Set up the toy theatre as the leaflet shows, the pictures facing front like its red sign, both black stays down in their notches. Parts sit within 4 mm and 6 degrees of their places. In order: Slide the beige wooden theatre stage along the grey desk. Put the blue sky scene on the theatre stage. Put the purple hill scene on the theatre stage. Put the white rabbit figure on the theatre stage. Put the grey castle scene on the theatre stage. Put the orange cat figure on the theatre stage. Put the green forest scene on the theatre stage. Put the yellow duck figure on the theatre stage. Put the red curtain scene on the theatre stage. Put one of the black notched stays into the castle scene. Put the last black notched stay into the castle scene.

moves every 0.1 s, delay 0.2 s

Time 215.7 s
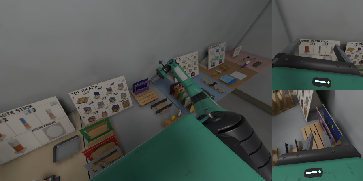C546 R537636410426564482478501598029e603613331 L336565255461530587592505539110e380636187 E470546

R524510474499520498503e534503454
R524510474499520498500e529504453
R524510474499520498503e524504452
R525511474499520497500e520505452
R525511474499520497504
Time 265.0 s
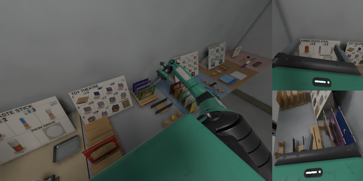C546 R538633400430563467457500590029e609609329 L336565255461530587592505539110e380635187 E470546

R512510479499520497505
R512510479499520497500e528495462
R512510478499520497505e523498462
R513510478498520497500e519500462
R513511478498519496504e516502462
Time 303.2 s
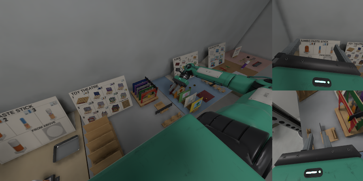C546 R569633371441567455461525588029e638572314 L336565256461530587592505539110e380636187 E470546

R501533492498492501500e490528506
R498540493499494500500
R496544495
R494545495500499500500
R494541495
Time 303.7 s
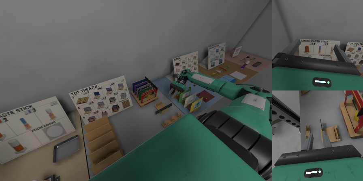C546 R569647369445566449453526584029e635584314 L336565256461530587592505539110e380636187 E470546

R495533496
R497523497
R499511498
R500503499
hold
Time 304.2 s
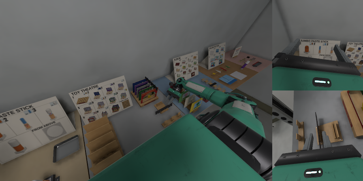C546 R567665367445566448452526584029e629599314 L336565256461530587592505539110e380636187 E470546

hold
R497504496500500499500
R495510492
R494514490
R495514491500500500489
R495512492
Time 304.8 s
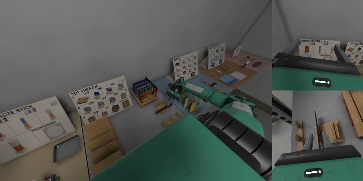C546 R566668366446566448452527584029e629600313 L336565256461530587592505539110e380636187 E470546

R497508494
R498504497
hold
R500499499
R500499499500500500482
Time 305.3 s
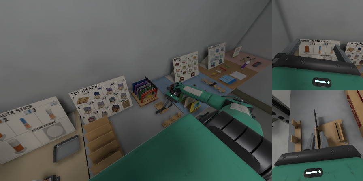C546 R564673363446566448452527584018e628603312 L336565256461530587592505539110e380636187 E470546

hold
R500499499
hold
hold
hold
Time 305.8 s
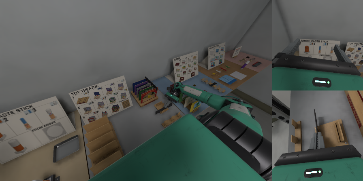C546 R564673363446566448452527584002e628603313 L336565256461530587592505539110e380636187 E470546

R499488501500501500500
R497477502501503500500
R496466503502508500500
R494461503503513499500
R494461503503515499500
R493464502502514500500
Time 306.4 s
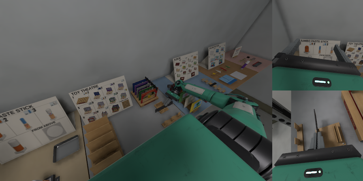C546 R563667364445567450455526585002e631597312 L336565256461530587592505539110e380636187 E470546

R492466502502513500500e513480487
R491462503503515500500e512503474
R491460503503517500500e511513469
R489460505503518499500
R485465508503518499500
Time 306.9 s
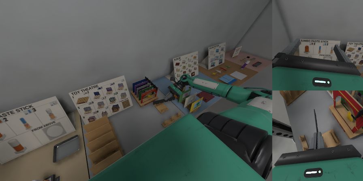C546 R558647366435570471481522596002e640583305 L336565256461530587592505539110e380636187 E470546

R480472511504519500500
R476480513504519500500
R473487515504519499500
R470493516504519499500
R469497517504519499500
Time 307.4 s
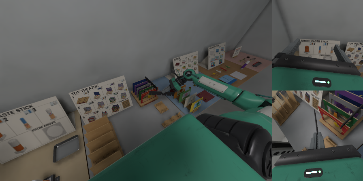C546 R549631371430572498514516598002e643586297 L336565256461530587592505539110e380636187 E470546

R468497518504519499500
R469497518504519499500
R470497518504519499500
R472498516504517499500
R475497514504516499500e472446544
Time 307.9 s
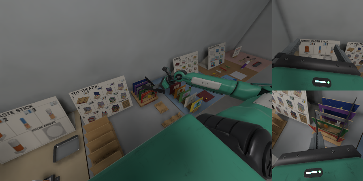C546 R533629380436572526546510588002e640573309 L336565256461530587592505539110e380636187 E470546

R476497514503515499500e468457541
R475497514503516499500e466469539
R473497515504517499500e460477540
R471496516504518500500e454479540
R472498515504517500500e451479538
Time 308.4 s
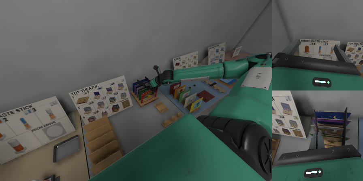C546 R519628388447571546569504572002e626550330 L336565256461530587592505539110e380636187 E470546

R478504512503514500500e453484532
R486510507502510500500e461490524
R494514503e474495515
R499513500501502500500e484497509
R502507499e490498505
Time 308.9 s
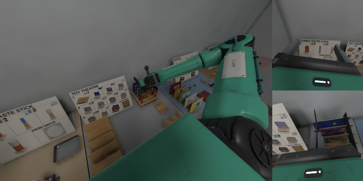C546 R507630395462569562585500552002e605541347 L336566255461530587592504539110e381636187 E470546

R501501499
hold
hold
hold
hold
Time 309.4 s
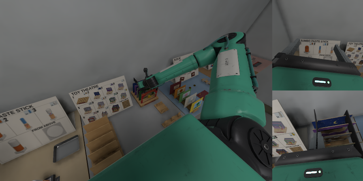C546 R506634395463568563586500550002e600540350 L336565255461530587592505539110e381636187 E470546

R501499500
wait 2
R501499499
R502501499
R502503499
R502504499500500501500
R501505499
R501505499
R501504499
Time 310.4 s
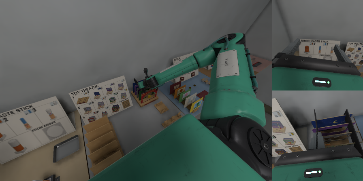C546 R506635395463568563586500550002e600541350 L336565255461530587592505539110e381636187 E470546

R501504499e494499503
R501504499e493497503
R500504499e491496504
R500504499e494499503
R500501500500500499500e494499503
